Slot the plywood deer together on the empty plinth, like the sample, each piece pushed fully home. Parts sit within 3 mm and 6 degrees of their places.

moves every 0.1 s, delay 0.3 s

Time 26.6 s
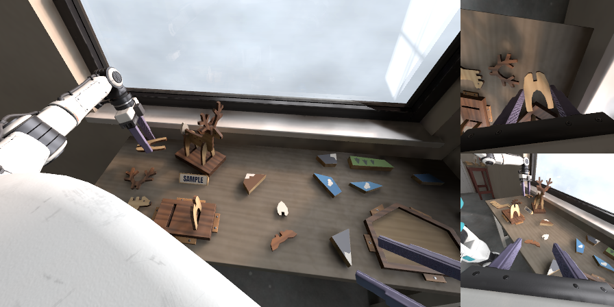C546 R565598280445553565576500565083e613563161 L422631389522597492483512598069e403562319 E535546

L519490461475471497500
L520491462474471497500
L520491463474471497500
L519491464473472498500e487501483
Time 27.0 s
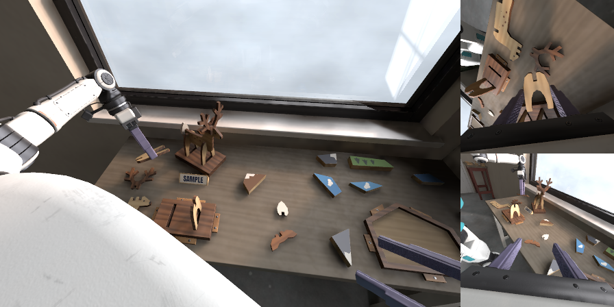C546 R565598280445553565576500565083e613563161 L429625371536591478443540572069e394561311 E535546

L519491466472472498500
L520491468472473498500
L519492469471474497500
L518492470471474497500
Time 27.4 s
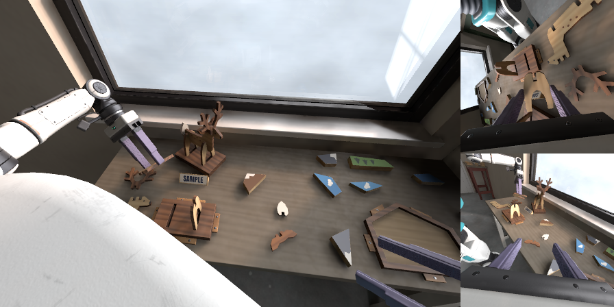C546 R565598280445553565576500565083e613563162 L439620353554576463423562515069e389561304 E535546

L517492470471474497500
L516493471470474497500
L514497473470474497500
L512500475471474498500e493508454
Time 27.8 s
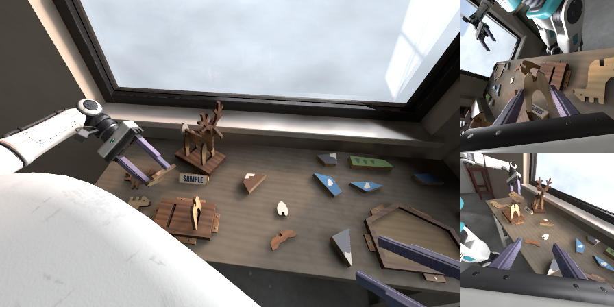C546 R565598280445553565576500565083e613563161 L447617339572556460431558457069e384566293 E535546

L511504478472475498500e494504455
L509508482475477499500
L506513488481482500500
L503516493487487500500
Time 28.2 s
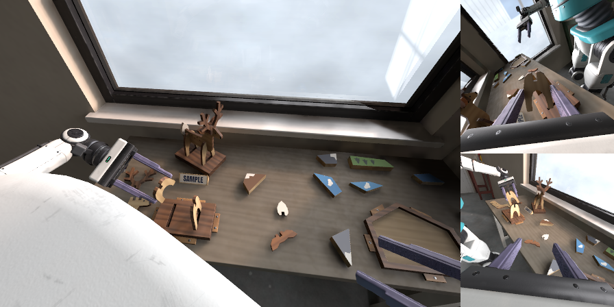C546 R565598280445553565576500565083e613563161 L454615327588538472460531414069e381572274 E535546

L501516497493494500500
L500512499
L500506500
hold
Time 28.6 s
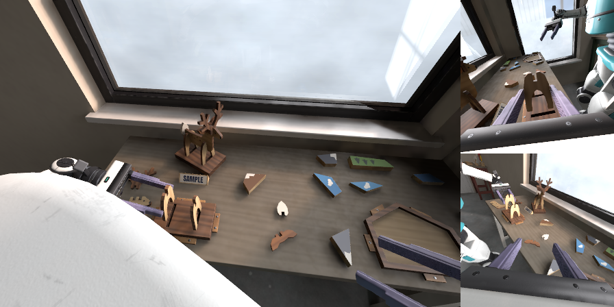C546 R565598280445553565576500565083e613563162 L456620321595530489487503401069e381574260 E535546

hold
hold
hold
L500504500
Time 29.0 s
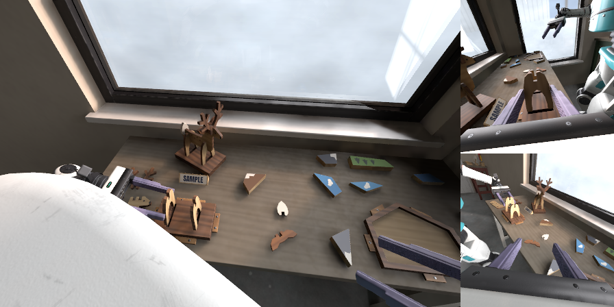C546 R565598280445553565576500565083e613563162 L457623321595531489488501401069e381575260 E535546

L500508500
L500506501
L500503500500499501500
L501502499
L502501499
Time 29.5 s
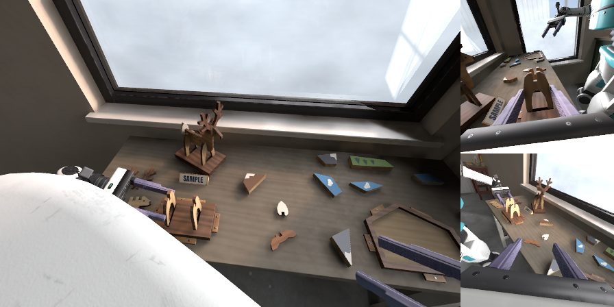C546 R565598280445553565576500565083e613563161 L457625321595530489488501401069e382575260 E535546

L502501500
L502500500
L502501500500499500500
L501501500500499499500
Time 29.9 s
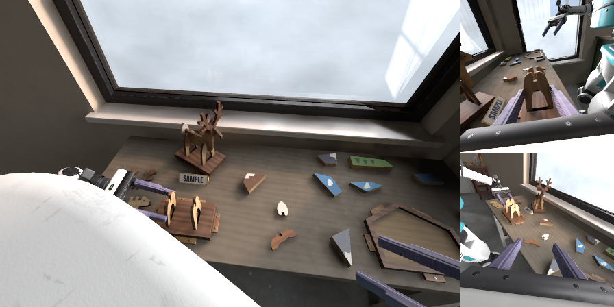C546 R565598280445553565576500565083e613563161 L457626321594531490489501401069e382576260 E535546

L500502500500501498500
L499502500500503498500
L498503501500502498500
L497504501500500497500
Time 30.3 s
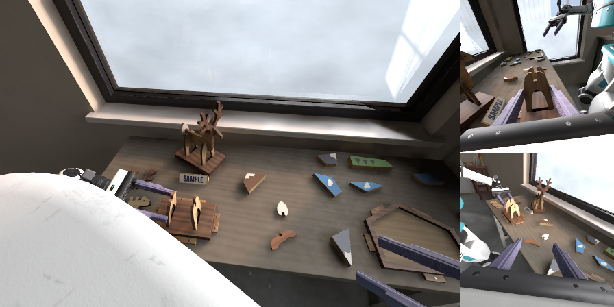C546 R565598280445553565576500565083e613563162 L458626321595530490489501401069e382576259 E535546

L495505501500498496500
L494506501500497496500
L494507501500498497500
L495507501500500498500
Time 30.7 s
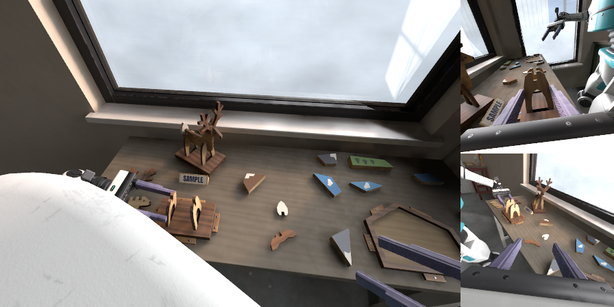C546 R565598280445553565576500565083e612563162 L457626321596524488487500401069e383578262 E535546

L497507501500500499500
hold
hold
hold
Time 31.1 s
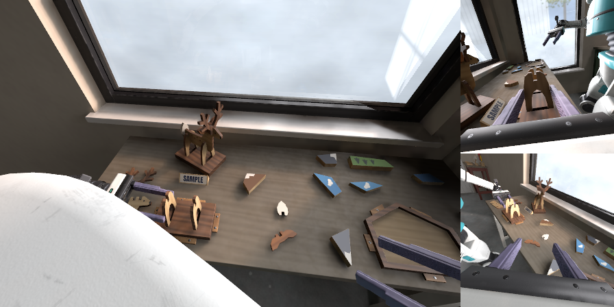C546 R565598280445553565576500565083e613563162 L455627321598517489489501401069e385581262 E535546

L497508500499500498500
L496511500499500495500
L496513500
L498513499499499502500
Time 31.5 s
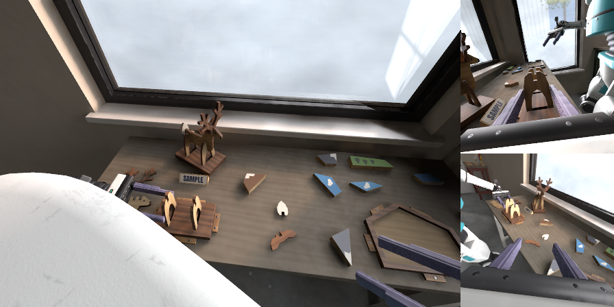C546 R565598280445553565576500565083e612563162 L455627321598516489489501401069e386582262 E535546

L498511499
L499510499
L499507499500500502500
L500504500
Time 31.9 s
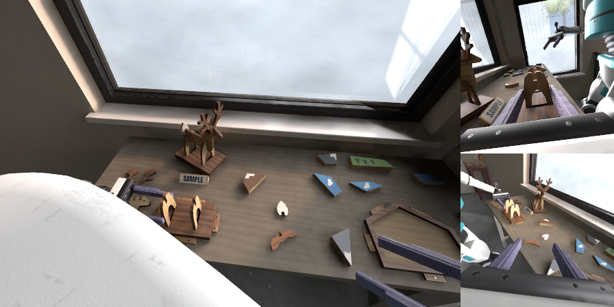C546 R565598280445553565576500565083e612563162 L454629322599509489489501401069e388585264 E535546

L500504500500500502500
hold
hold
L500502500500500501514
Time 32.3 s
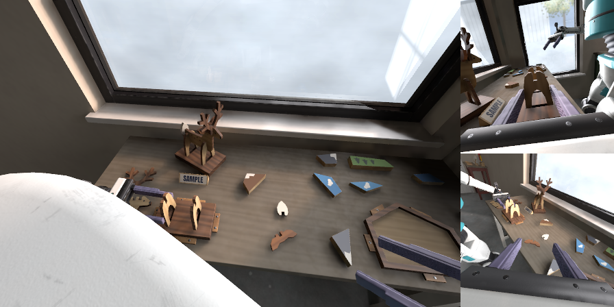C546 R565598280445553565576500565083e613563162 L454629321599509489489501401069e389585264 E535546

L500501500
L500500500500500500500
hold
hold
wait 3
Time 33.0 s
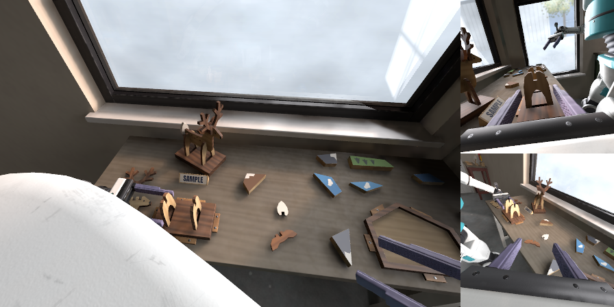C546 R565597280445553565576500565083e613563161 L454629321599509489489501401083e389585264 E535546

L491499501
L481498502501501501500
L476494500510503502500
L476490497519506503500
L480488493527510504500
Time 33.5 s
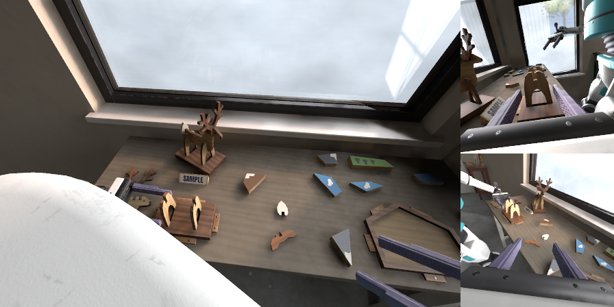C546 R565598280445553565576500565083e613563161 L453629321599509489489501401083e388585264 E535546

L484488491532513505500
L488490490533514505500e491486494
L490491491533515504500
L491493492533516504500
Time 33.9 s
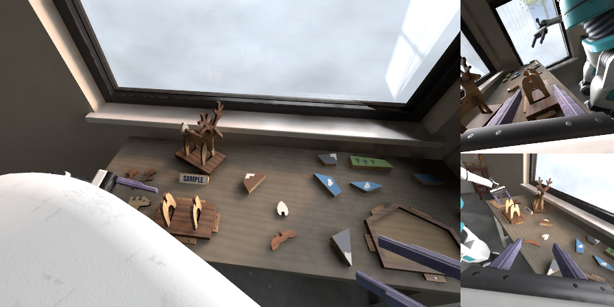C546 R565598280445553565576500565083e613563161 L442624320596520482477532408083e385580264 E535546

L491494493533516504500
L490496494533516505500
L490498496532517505500
L490500498531519506500
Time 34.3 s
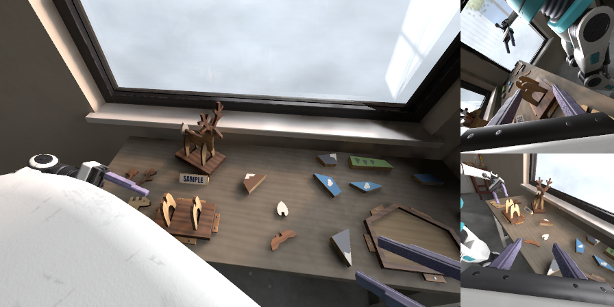C546 R565598280445553565576500565083e613563161 L438621316590536476458565437083e382576261 E535546

L489502498530520507500
L488504499529520507500
L487505500528521508500
L485507500528522509500
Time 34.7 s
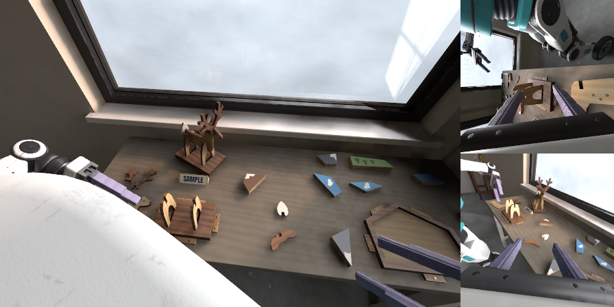C546 R565598280445553565576500565083e613563161 L433620314578558476439579495083e381574256 E535546

L483509500527523510500
L481509500525524510500
L479510500523526511500
L477510500521527513500e504503489
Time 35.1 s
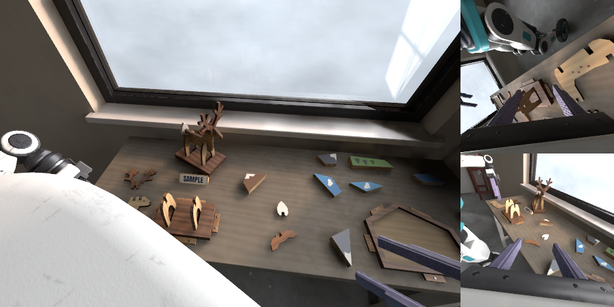C546 R565598280445553565576500565083e613563161 L426623314562577482437561548083e381573252 E535546

L476510500519527514500e504503488
L477510500517526514500e502498488
L478510500514524513500e505504489
L481508501510520512500e505505491
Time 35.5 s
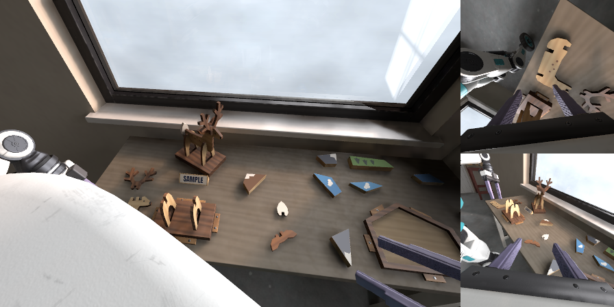C546 R565598280445553565576500565083e613563161 L417627314541591491456528586083e382573246 E535546

L485506501507515510500e502499493
L490505500505510507500e502499494
L494503500503506504500e504504496
hold
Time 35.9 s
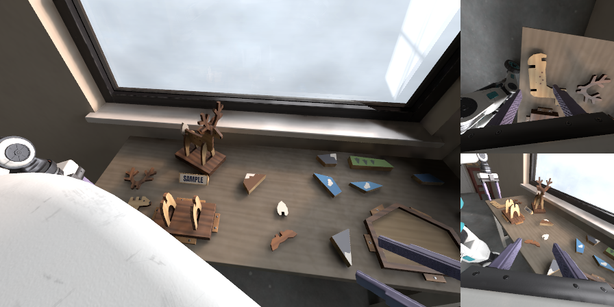C546 R565598280445553565576500565083e613563161 L408631314520598499485504599083e384574242 E535546

hold
L500501499
hold
hold
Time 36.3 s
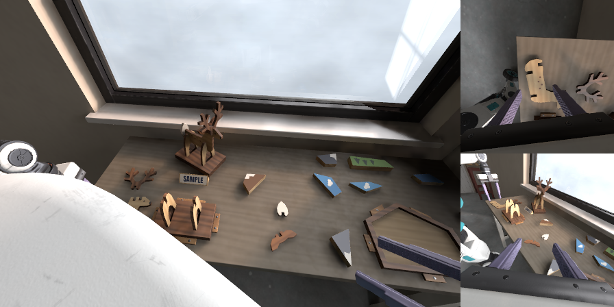C546 R565598280445553565576500565083e612563161 L405632315515599501493500600083e385575240 E535546

hold
L501507500500500500485
L501515500
L501520500
L501522499e509513498
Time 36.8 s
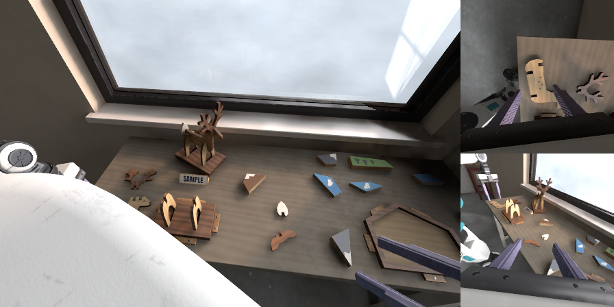C546 R565598280445553565576500565083e613563161 L405632314515599501493500600083e385575240 E535546

L501520500e512517499
L501515500e510513500
L500509500e506507500
L500505500
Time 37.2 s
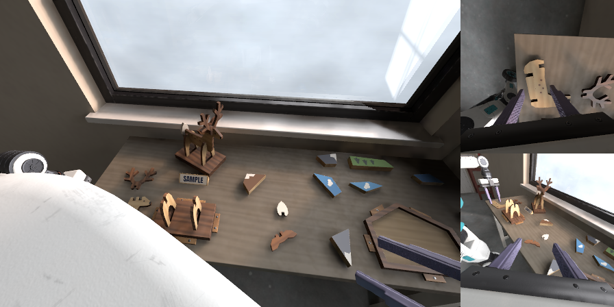C546 R565598280445553565576500565083e613563161 L406640314515599501493500600068e387578239 E535546

L500502500
hold
hold
L500500500499500500473
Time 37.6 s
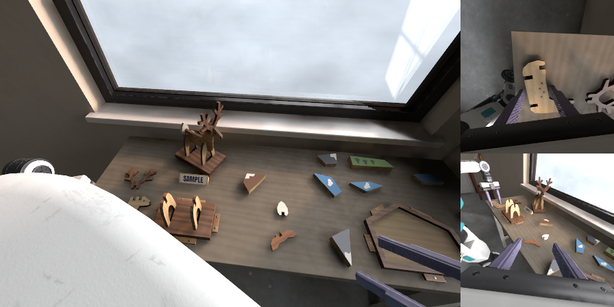C546 R565598280445553565576500565083e613563161 L406645314515599501493500600068e390581239 E535546

hold
L501500500500500500500
hold
L500500500
hold
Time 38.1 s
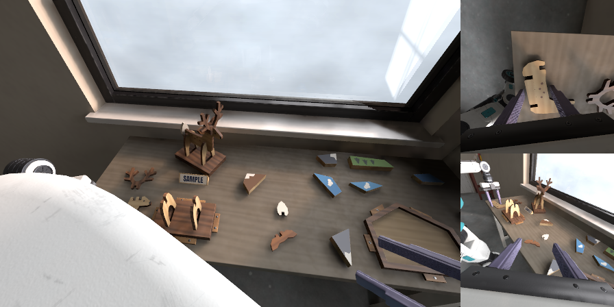C546 R565598280445553565576500565083e613563161 L406645314515599500493501600067e390581239 E535546

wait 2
L500490500
L499479502501499501500
L498470511504497507500
L497465523507495515500
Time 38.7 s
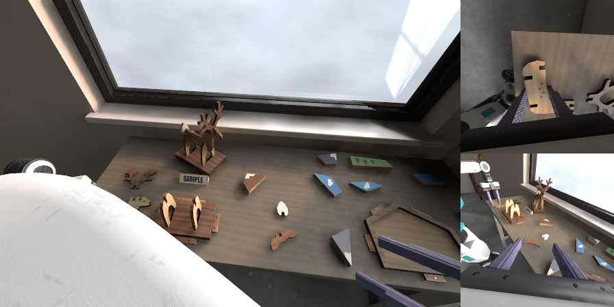C546 R565598280445553565576500565083e613563161 L406645314515599500493501600054e390581239 E535546

L495466538511493521500
L494469551516491524500
L496476555519491525500
L500482552522492525500
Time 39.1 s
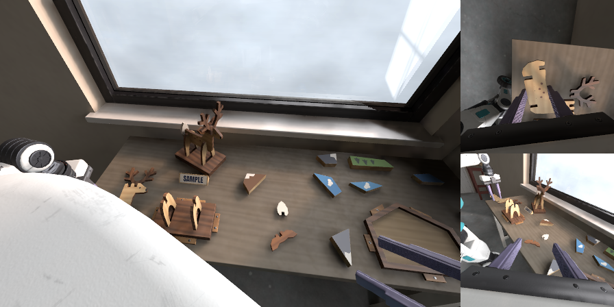C546 R565598280445553565576500565083e613563162 L405631321499600509488491599054e387579242 E535546

L501488544524495524500
L502492534525498522500e501500522
L503494521526501519500e502501507
L506494509526504516500e499500496
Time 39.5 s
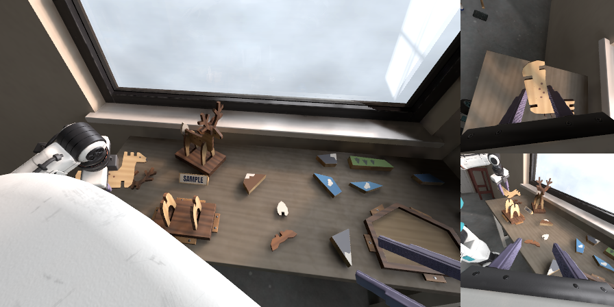C546 R565598280445553565576500565083e613563161 L404621344460585535485457589054e383577262 E535546

L511492498525508513500e497498488
L517489491525512510500e496495484
L524484485524514507500e495493482
L531479480524516505500e496494485
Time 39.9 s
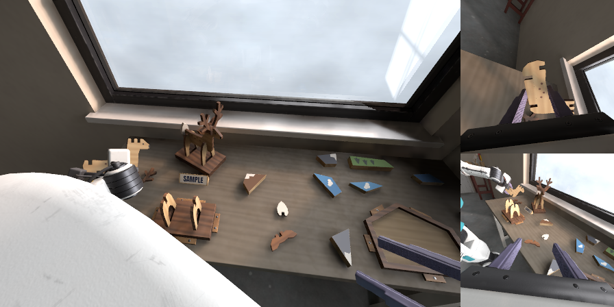C546 R565598280445553565576500565083e613563161 L406619352442551563504424565054e383577268 E535546

L537473476524518502500
L541469474523520499500
L545467471521521496500
L549468469519522494500
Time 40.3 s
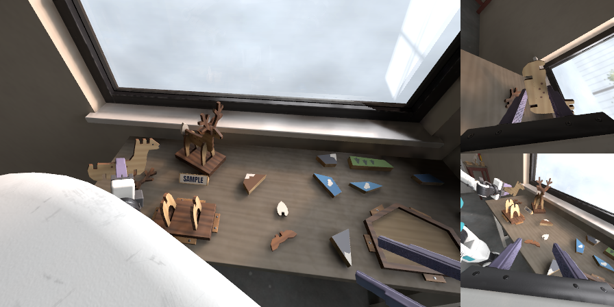C546 R565598280445553565576500565083e613563161 L418612344456518588523408530054e381575261 E535546

L555473469514523491500e499498500
L558481471509524490500e500502505
L557496477501524490500e501503508
L551511483495523491500
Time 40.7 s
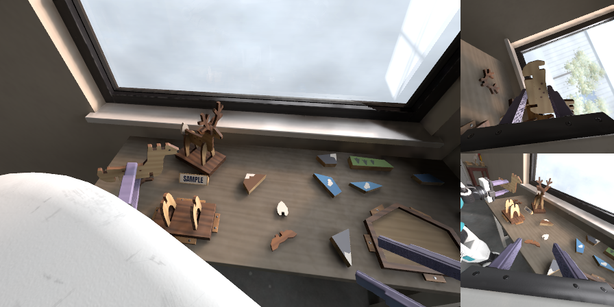C546 R565598280445553565576500565083e613563162 L439598330487493599519402495054e380572256 E535546

L535522492491517494500
L517528499490511498500
L507523501
L502514501498501500500
